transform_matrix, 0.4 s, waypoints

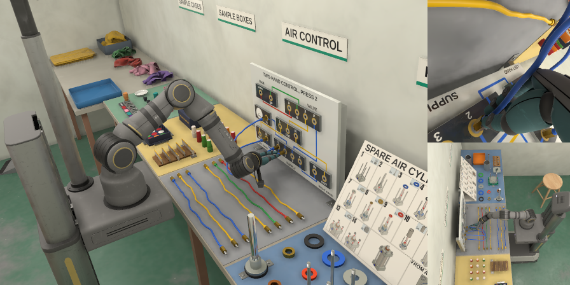R 613 3 84, 99 -3 -10, -1 94 -34, 0, tips 14 32 106, 19 46 106, 3 40 106. Base. Camera -79 -1129 881, 33 82 -48, 89 -43 -12
matrix: -0.100 -0.007 0.995 0.613 -0.341 0.940 -0.028 0.003 -0.935 -0.342 -0.097 0.084; gripper: 0.000; thumb: 0.014 0.032 0.106; index: 0.019 0.046 0.106; middle: 0.003 0.040 0.106
base: 0.000 0.000 0.000

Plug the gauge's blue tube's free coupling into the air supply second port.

matrix: -0.099 -0.008 0.995 0.628 -0.340 0.940 -0.026 0.002 -0.935 -0.341 -0.096 0.088; thumb: 0.013 0.044 0.102; index: 0.017 0.037 0.104; middle: 0.003 0.039 0.104
